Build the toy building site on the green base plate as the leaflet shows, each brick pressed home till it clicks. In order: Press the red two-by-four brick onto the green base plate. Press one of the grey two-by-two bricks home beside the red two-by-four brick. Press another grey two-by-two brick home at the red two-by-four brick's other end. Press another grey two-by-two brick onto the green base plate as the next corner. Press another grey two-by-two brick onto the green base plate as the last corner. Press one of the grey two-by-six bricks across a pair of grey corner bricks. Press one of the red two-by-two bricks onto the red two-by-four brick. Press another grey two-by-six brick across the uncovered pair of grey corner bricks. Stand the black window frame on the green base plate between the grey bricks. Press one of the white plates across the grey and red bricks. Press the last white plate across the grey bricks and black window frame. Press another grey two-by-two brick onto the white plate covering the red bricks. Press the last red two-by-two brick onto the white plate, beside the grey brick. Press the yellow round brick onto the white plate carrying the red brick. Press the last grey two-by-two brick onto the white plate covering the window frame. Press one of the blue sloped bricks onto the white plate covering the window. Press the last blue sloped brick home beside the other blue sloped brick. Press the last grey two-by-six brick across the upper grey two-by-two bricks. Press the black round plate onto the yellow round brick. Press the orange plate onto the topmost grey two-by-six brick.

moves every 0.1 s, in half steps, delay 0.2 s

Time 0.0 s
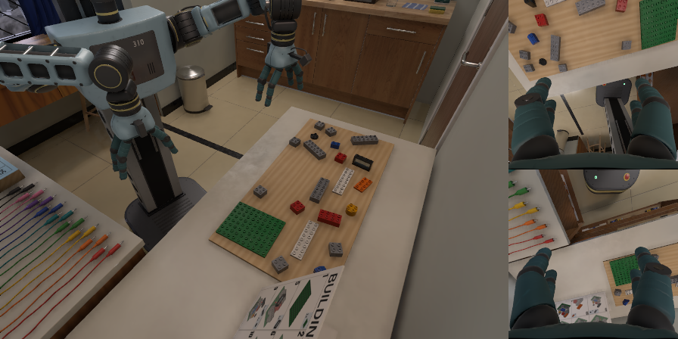C544 R428612377500600500574500567112t519434631i519566631m481566631r481434631e352549373 L512600434500600500426500433112t519566631i519434631m481434631r481566631e498557508

R498500501 L498498501
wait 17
R499498503 L499500503
R506498508500494500500 L503500507500494500500
R519500518500488500500 L511502515500488500500
R539502536500476500500 L525508529500476500500
R561506552500464500500 L540518544500464500500
R581514568500452500500 L554536557500452500500
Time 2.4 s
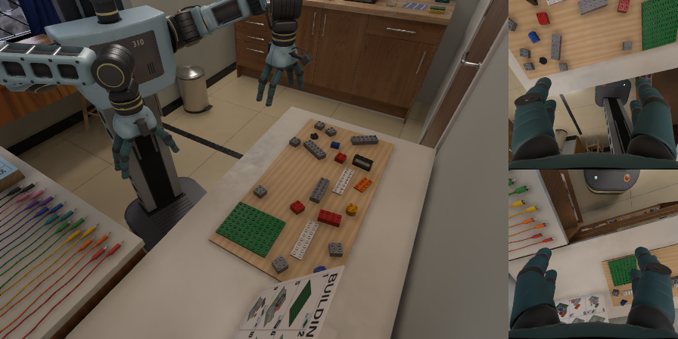C544 R430612379500600500571500571112t519434631i519566631m481566631r481434631e354549373 L513600435500600500429500429112t519566631i519434631m481434631r481566631e498557510

R594522580499444498500 L562556565500446500500
R597530581499444498500 L563576567499444498500
R591532577499446498500 L559586562499446498500
R572530563499456498500 L545578550499456498500
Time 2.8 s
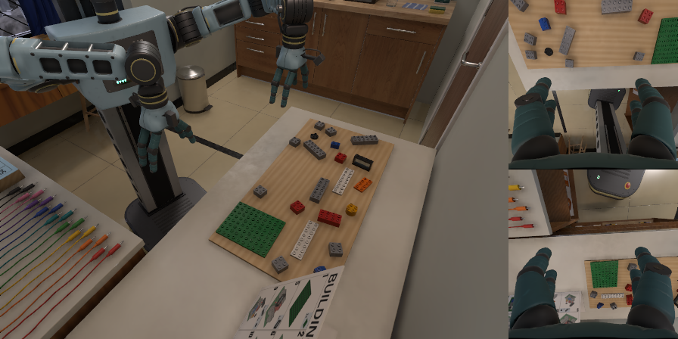C544 R443614390499600500550500586112t519434631i519566631m481566631r481434631e369550376 L522607444499600500450500414112t519566631i519434631m481434631r481566631e500561517

R550524546501468497500 L533562536502468499500
R529516527 L516538522
R512508512501490497500
L500506504499496498500
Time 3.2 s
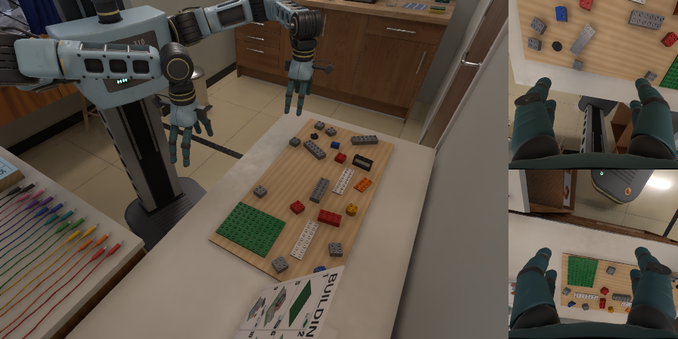C544 R453618398500600500533500595112t519434631i519566631m481566631r481434631e379553380 L529618450500600500468500405112t519566631i519434631m481434631r481566631e500566522

hold
hold
L498498501500500500500
hold
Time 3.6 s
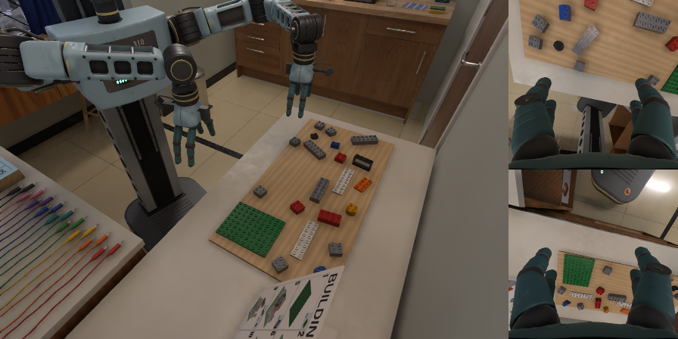C544 R454619398500600500531500595112t519434631i519566631m481566631r481434631e380553380 L529619451500600500469500405112t519566631i519434631m481434631r481566631e500566522

hold
hold
hold
R496498500 L496496500
R494498500 L494496500
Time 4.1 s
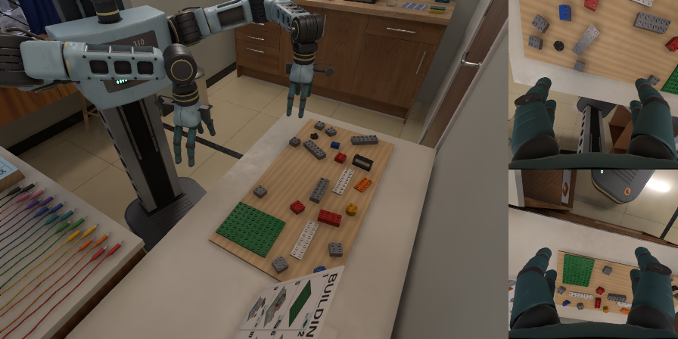C544 R454619398500600500531500595112t519434631i519566631m481566631r481434631e380553380 L529619451500600500469500405112t519566631i519434631m481434631r481566631e500566522

hold
hold
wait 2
B503500499
B511500494
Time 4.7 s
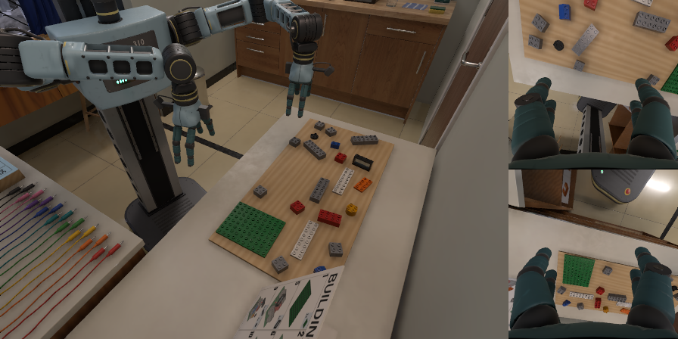C544 R454619398500600500531500595112t519434631i519566631m481566631r481434631e380553380 L529619451500600500469500405112t519566631i519434631m481434631r481566631e500566522

B522499488
B534498481
B543498476
B550498473
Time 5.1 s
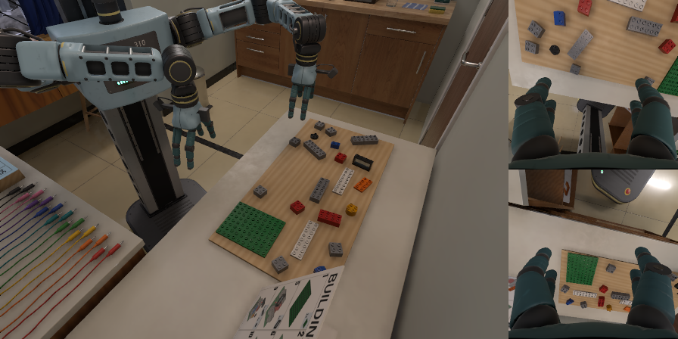C544 R456618391500600500533500594112t519434631i519566631m481566631r481434631e382553374 L532618441500600500466500406112t519566631i519434631m481434631r481566631e506566512

B552498472
B552497472
B548497473
B541498477
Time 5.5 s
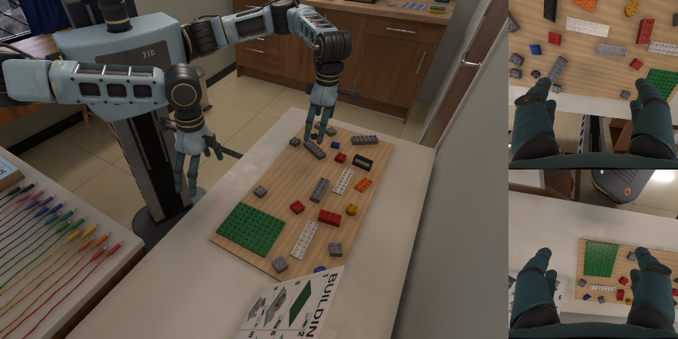C544 R462619368500600500541500591112t519434631i519566631m481566631r481434631e386553358 L542619412500600500459500409112t519566631i519434631m481434631r481566631e521566486

B531499483
B520499489
hold
hold
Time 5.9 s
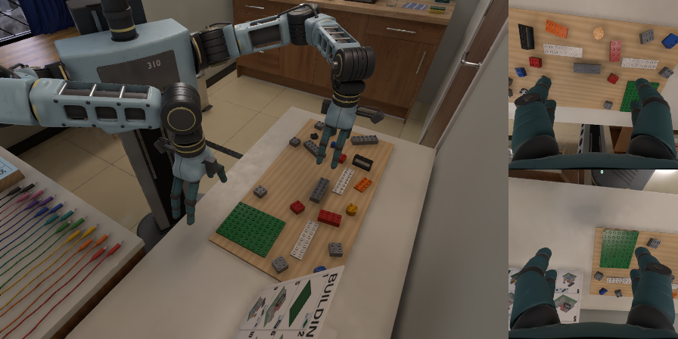C544 R464619352500600500546500589112t519434631i519566631m481566631r481434631e387553347 L546619392500600500454500411112t519566631i519434631m481434631r481566631e530566468

hold
hold
hold
hold
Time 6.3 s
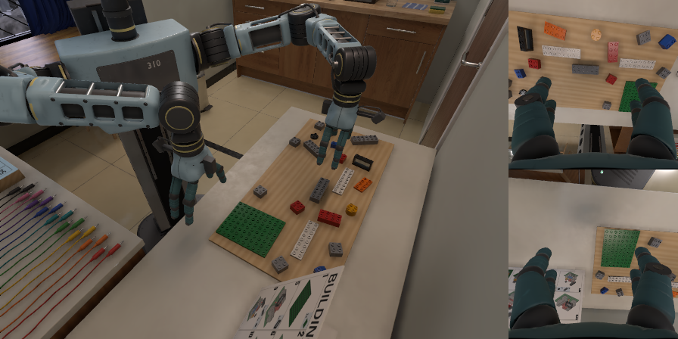C544 R463618353500600500546500589112t519434631i519566631m481566631r481434631e387553347 L546618393500600500454500411112t519566631i519434631m481434631r481566631e530566468

hold
hold
hold
R496504502 L496502502
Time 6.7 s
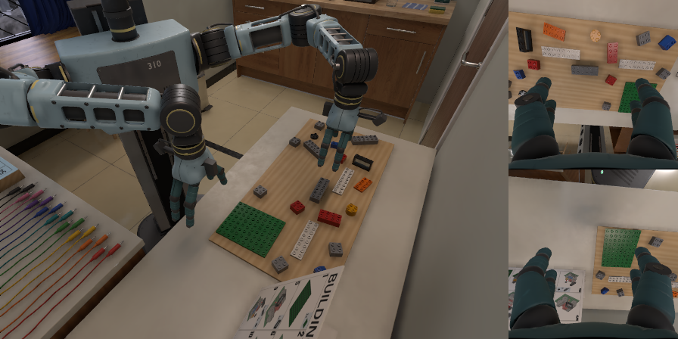C544 R463619353500600500546500589112t519434631i519566631m481566631r481434631e387553347 L546619392500600500454500411112t519566631i519434631m481434631r481566631e530566468

R497516499e503520501 L497516499e500516496
R497534499e503538501 L497534499e500534496
R498552501e503556501 L498552501e500554496
R498568501e504566498 L498566501e501564497
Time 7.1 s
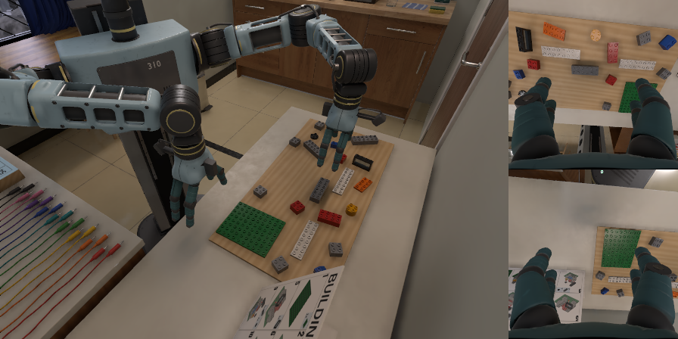C544 R463621353500600500546500589112t519434631i519566631m481566631r481434631e387555346 L546621392500600500454500411112t519566631i519434631m481434631r481566631e530568468

R498570501e504566498 L498570501e501566497
R496570502e504566498 L496568502e501564497
R496564500e502564499 L496564502e500562496
R496562502e502564499 L496560502e500562496
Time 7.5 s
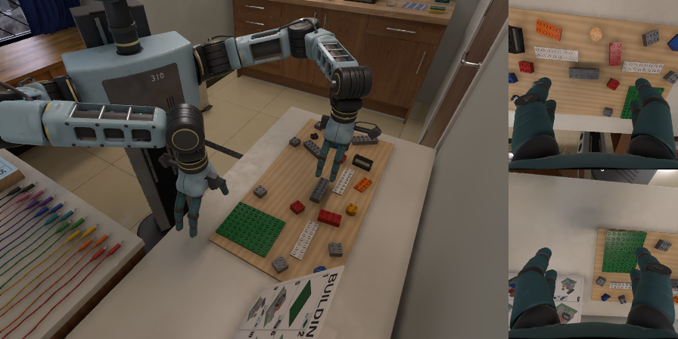C544 R464631353500600500546500589112t519434631i519566631m481566631r481434631e388564346 L546631392500600500454500411112t519566631i519434631m481434631r481566631e530578468

R496558502e502562499 L498556501e500560496
R498554501e503558501 L498552501e500558496
R498542501e501554502 L498542501e498554496
R497526499 L496528502
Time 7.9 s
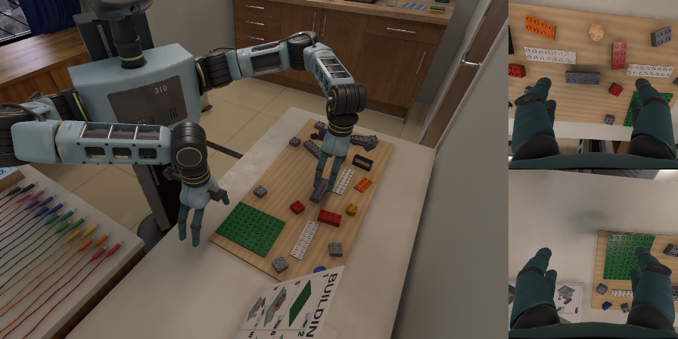C544 R463640353500600500546500589112t519434631i519566631m481566631r481434631e388573346 L546640392500600500454500411112t519566631i519434631m481434631r481566631e530587468

hold
hold
R496502502
L498500501
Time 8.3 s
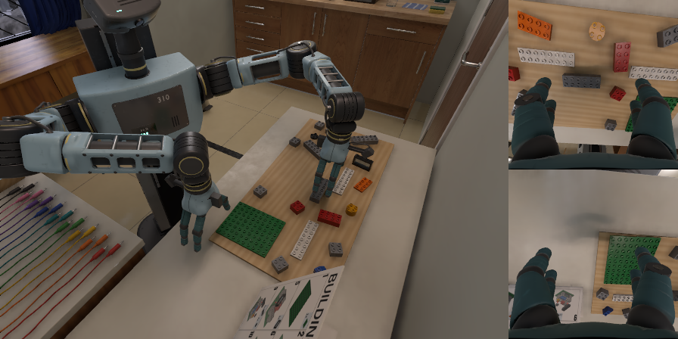C544 R463643353500600500546500589112t519434631i519566631m481566631r481434631e387578346 L546643393500600500454500411112t519566631i519434631m481434631r481566631e530591468

hold
hold
R488498503t500506500i500494500m500494500r500506500 L497498499t500494500i500506500m500506500r500494500
R474496505t500512500i500488500m500488500r500512500 L498498494t500488500i500512500m500512500r500488500
R449494508t500512500 L498498490t500488500i500512500m500512500r500488500
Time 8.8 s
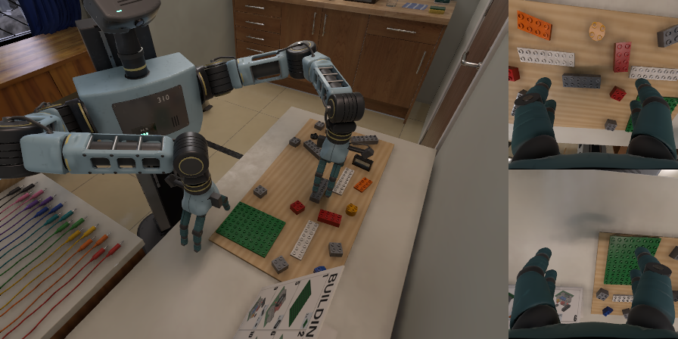C544 R463644353500600500546500589112t519434631i519566631m481566631r481434631e387578346 L546644392500600500454500411112t519566631i519434631m481434631r481566631e530591468

R425494512t500511500i500489500m500489500r500511500 L498498486500498500500t500489500i500511500m500511500r500489500
R407496515t500511500i500489500m500489500r500511500 L499498481t500489500i500511500m500511500r500489500
R403500517t500511495i500489498m500489498r500511498 L498498479t500489495i500511497m500511497r500489497
R416508516t500511490i500489493m500489493r500511493 L499498477500498500500t500489489i500511492m500511492r500489492
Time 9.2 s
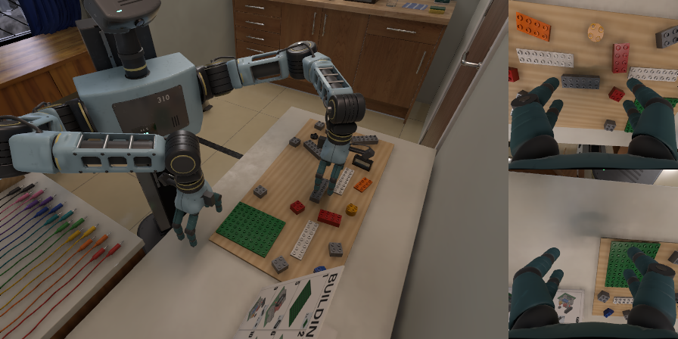C544 R456643354501600500546500589088t519449631i519553631m481553631r481447631e379576344 L546644391500600500455500411088t519551631i519447631m481447631r481553631e530591465

R436514512t500517482i500488486m500488486r500512486 L499498477t500483482i500513486m500513486r500487486
R460514508t500514485i500484483m500484483r500516483 L500498474499496498500t500486485i500516483m500516483r500484483
Rt500511488i500487485m500487485r500513485 L500500474t500489489i500513486m500513486r500487486
R490504502501500502500t500504495i500490489m500490489r500510489 L500500474499496498500t500496496i500510490m500510490r500490490
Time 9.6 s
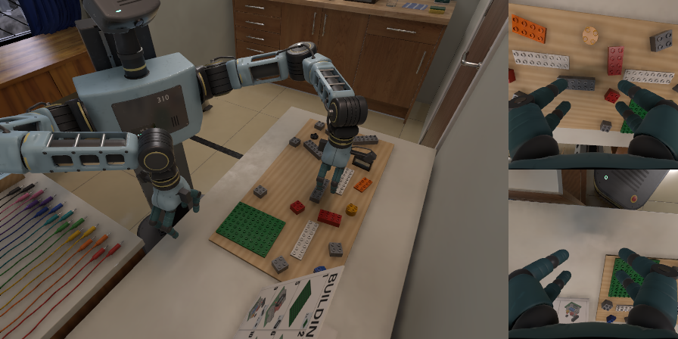C544 R444644356501600500546500589055t519467618i519538623m481538623r481462623e369576343 L546643388500600500455500410055t519533618i519462623m481462623r481538622e529590462

Ri500497496m500497496r500503496 L501500476t500498497i500503496m500503496r500497496
Rt500502498i500498497m500498497r500502497 L499498477t500498498i500502497m500502497r500498497
Rt500502499i500498499m500498499r500502499 L499498477500498500500t500499500i500501500m500501500r500499500
Rt500507497i500489495m500489495r500511495 L499498477500498500500t500495498i500508496m500508496r500492496
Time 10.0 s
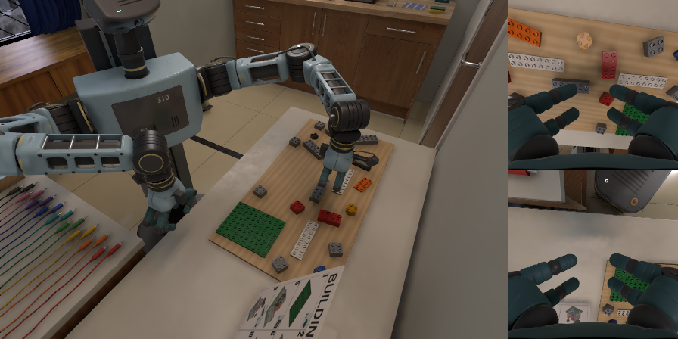C544 R443645356500600500546500589037t519474611i519527611m481527611r481473611e368576343 L547644383500600500457500410036t519526610i519474611m481474611r481526611e529590458

Rt500502499i500496499m500496499r500504499 L501498476500496500500t500499500i500502499m500502499r500498499
Rt500507496i500489494m500489494r500511494 L499502477t500496497i500506497m500506497r500494497
Rt500497501i500504501m500504501r500496501 L499510477t500501500i500498500m500498500r500502500
L499534477499498498500
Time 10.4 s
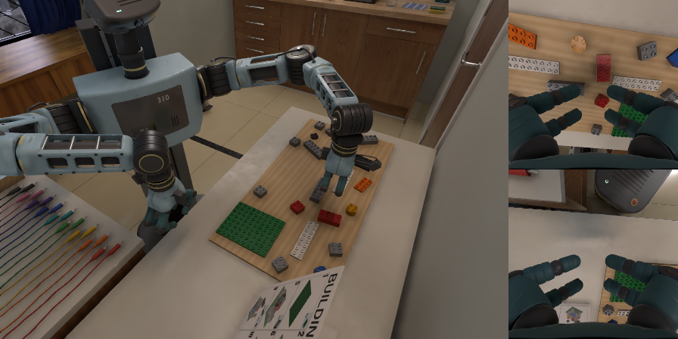C544 R443645356500600500546500589026t519479608i519520608m481520608r481480608e369576343 L547644380500600500458500409029t519523609i519478609m481478609r481522609e528590454

L501558476t500502501i500497501m500497501r500503501
L500586478500496500500
L500600480
L499592487
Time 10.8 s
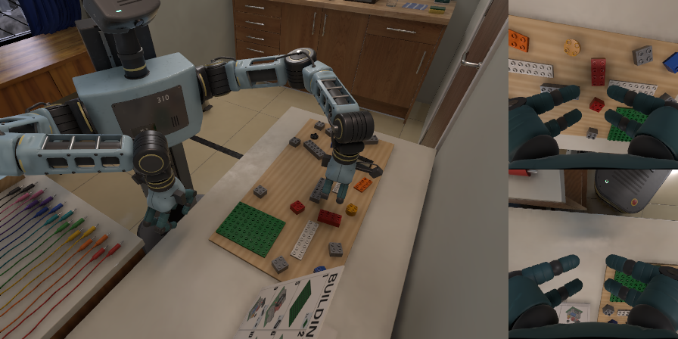C544 R443645356500600500546500589031t519476609i519523609m481523609r481477609e369576343 L547649376500600501459501409031t519524609i519477609m481477609r481524609e527593449

L499572492
L497542497497500499500
hold
L498506501
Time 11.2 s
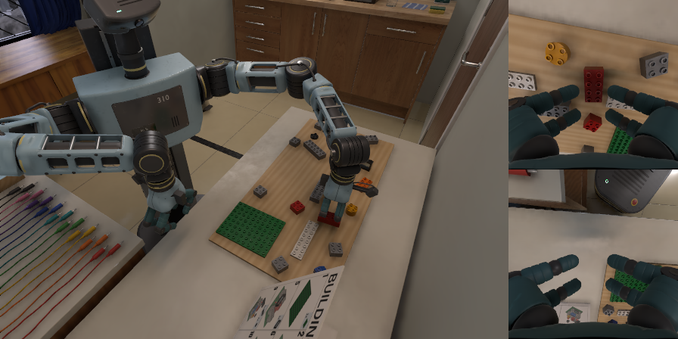C544 R443645356500600500546500589032t519476609i519524609m481524609r481476609e369576343 L547662374500600501460501408032t519524609i519476609m481476609r481524609e528597447

hold
hold
hold
L497506503
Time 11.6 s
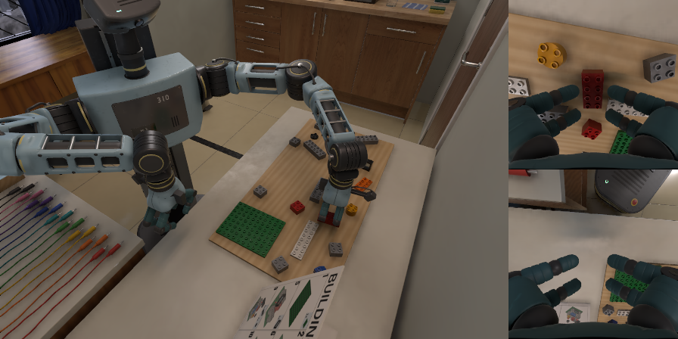C544 R443645356500600500546500589032t519476609i519524609m481524609r481476609e369576343 L547664374500600500460500408032t519524609i519476609m481476609r481524609e528598447

L497514503
L497524503
L496528502t500494500i500506500m500506500r500494500
L498526501t500498499i500501499m500501499r500499499
L498520501t500497498i500505497m500505497r500495497
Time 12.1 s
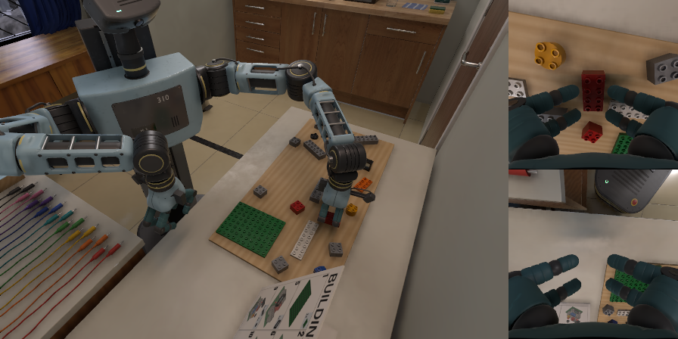C544 R443645356500600500546500589032t519476609i519524609m481524609r481476609e369576343 L547667374500600500460500408030t519523609i519477609m481477609r481523609e528599447

L498514501t500495500i500505500m500505500r500495500
Lt500496501i500504501m500504501r500496501
Lt500496501i500504501m500504501r500497501
Lt500500501i500501500m500501500r500500501
